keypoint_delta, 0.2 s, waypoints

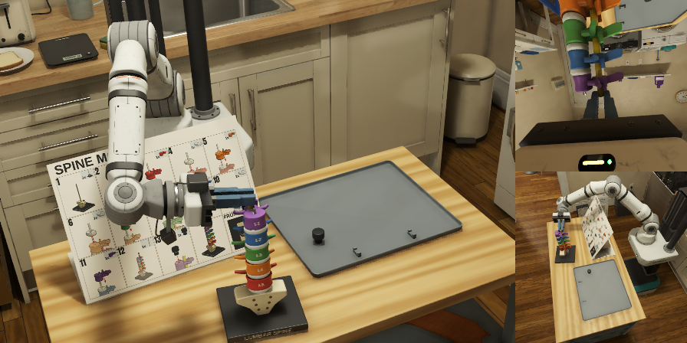R -64 780 1123, 97 15 19, -20 0 98, 10. Base. Camera 1893, -3 54 84, 100 6 0

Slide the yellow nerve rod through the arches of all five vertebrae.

R500500499502500495498499509 B499500500
